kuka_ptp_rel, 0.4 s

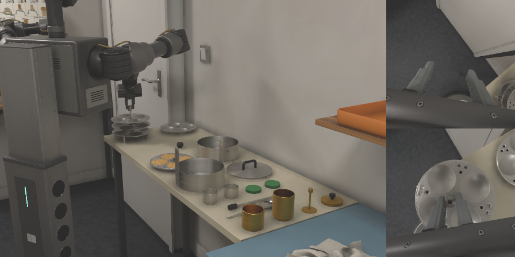R joints 98 8 -105 111 -61 -21 -31, 505 23 961, 35 30 -89, 65 -76 0, 18. L joints 111 58 -98 117 -84 -8 -24, 539 394 1078, 42 6 -91, 14 -99 0, 60. Torso joints 752. Base. Camera -1203 -1270 1455, 84 47 -28, 48 -88 -1

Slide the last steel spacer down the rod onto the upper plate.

R: PTP_REL {A1 -0.66, A2 -0.06, A3 -0.34, A4 -0.33, A5 0.36, A6 -0.56, A7 -0.47}
R: GRIP(0.1)
L: PTP_REL {A1 -0.04, A2 -0.04, A3 -0.02, A4 -0.18, A5 0.05, A6 0.01, A7 -0.13}
